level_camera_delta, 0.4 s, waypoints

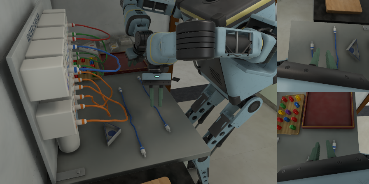R -27 502 1017, -28 84 47, 87 1 50, 21. L 77 502 664, 1 83 -55, -100 -1 -4, 21. Base. Camera 1409, 1 56 83, 100 -1 0

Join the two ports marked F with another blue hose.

R543560499500528499500 L546560489501472500500 B500500500
